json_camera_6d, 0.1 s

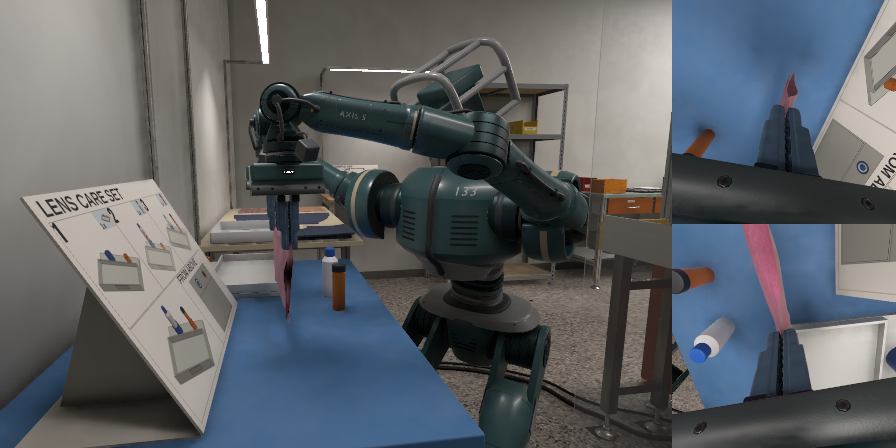R -125 1 844, 3 100 8, -97 5 -24, 2. L -73 27 641, 3 100 6, -97 5 -25, 2. Base. Camera 296, -1 -99 -15
{"right": {"position": [-0.125, 0.001, 0.844], "rotation": [0.242, 0.075, -0.967, -0.970, 0.048, -0.239], "gripper": 0.002}, "left": {"position": [-0.073, 0.027, 0.641], "rotation": [0.254, 0.052, -0.966, -0.966, 0.049, -0.252], "gripper": 0.002}, "base": [0.000, 0.000, 0.000]}

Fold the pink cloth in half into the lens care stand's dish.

{"right": {"position": [-0.125, 0.001, 0.845], "rotation": [0.242, 0.075, -0.967, -0.970, 0.048, -0.239], "gripper": 0.000}, "left": {"position": [-0.073, 0.027, 0.641], "rotation": [0.254, 0.052, -0.966, -0.967, 0.048, -0.252], "gripper": 0.000}, "base": [-0.001, -0.006, -0.112]}
